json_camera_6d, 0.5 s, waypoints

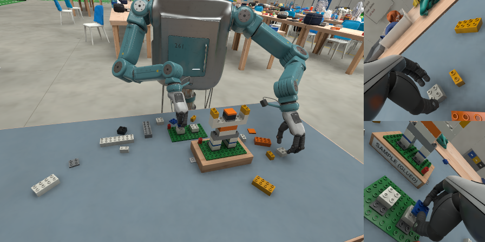R -7 14 796, -6 82 57, 28 56 -78, 8, tips 18 30 107, 18 62 108, 6 45 63. L 404 96 736, -5 82 57, -36 -55 75, 41, tips 15 -19 124, 24 -74 125, 7 -74 125. Base. Camera 524, 6 -82 -57
{"right": {"position": [-0.007, 0.014, 0.796], "rotation": [0.958, -0.110, 0.265, 0.280, 0.560, -0.780], "gripper": 0.008, "thumb": [0.018, 0.030, 0.107], "index": [0.018, 0.062, 0.108], "middle": [0.006, 0.045, 0.063]}, "left": {"position": [0.404, 0.096, 0.736], "rotation": [-0.930, 0.168, -0.326, -0.363, -0.550, 0.752], "gripper": 0.041, "thumb": [0.015, -0.019, 0.124], "index": [0.024, -0.074, 0.125], "middle": [0.007, -0.074, 0.125]}, "base": [0.000, 0.000, 0.000]}

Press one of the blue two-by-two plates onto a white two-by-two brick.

{"right": {"position": [-0.008, 0.019, 0.800], "rotation": [0.958, -0.111, 0.266, 0.281, 0.561, -0.779], "gripper": 0.000, "thumb": [0.018, 0.036, 0.104], "index": [0.019, 0.055, 0.105], "middle": [0.006, 0.045, 0.063]}, "left": {"position": [0.404, 0.096, 0.736], "rotation": [-0.931, 0.161, -0.326, -0.359, -0.552, 0.752], "gripper": 0.040, "thumb": [0.015, -0.019, 0.124], "index": [0.024, -0.075, 0.125], "middle": [0.007, -0.074, 0.125]}, "base": [0.000, 0.000, 0.000]}
